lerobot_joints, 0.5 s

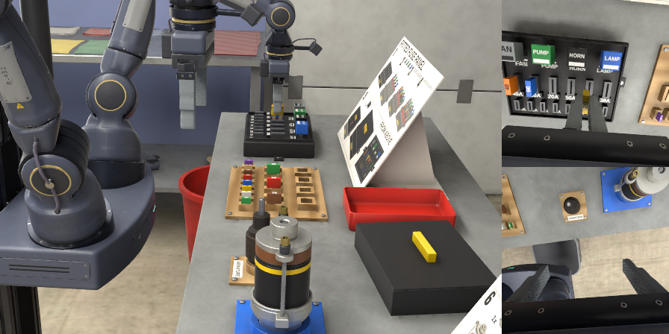R joints -8 -7 -6 88 -21 99 -1, 326 -329 291, 0 0 -100, 0 -100 0, 110. L joints 9 15 -1 97 -21 67 1, 431 331 108, 0 -1 -100, 5 -100 1, 8. Torso joints 451. Base. Camera 477 -1353 596, -6 93 -36, 100 7 2
{"right_j1.pos": -7.8, "right_j2.pos": -7.5, "right_j3.pos": -5.8, "right_j4.pos": 88.4, "right_j5.pos": -21.0, "right_j6.pos": 99.2, "right_j7.pos": -1.3, "right_grip.pos": 100, "left_j1.pos": 8.8, "left_j2.pos": 14.6, "left_j3.pos": -0.8, "left_j4.pos": 96.9, "left_j5.pos": -21.0, "left_j6.pos": 66.6, "left_j7.pos": 1.4, "left_grip.pos": 7, "t1.pos": 451.4, "forward.pos": 0.0, "left.pos": 0.0, "turn_left.pos": 0.0}

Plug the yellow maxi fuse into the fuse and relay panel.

{"right_j1.pos": -7.8, "right_j2.pos": -7.5, "right_j3.pos": -5.7, "right_j4.pos": 88.4, "right_j5.pos": -21.1, "right_j6.pos": 99.2, "right_j7.pos": -1.2, "right_grip.pos": 100, "left_j1.pos": 15.4, "left_j2.pos": 16.4, "left_j3.pos": -3.7, "left_j4.pos": 92.8, "left_j5.pos": -19.6, "left_j6.pos": 65.5, "left_j7.pos": -8.6, "left_grip.pos": 0, "t1.pos": 451.4, "forward.pos": 0.0, "left.pos": 0.2, "turn_left.pos": 0.0}
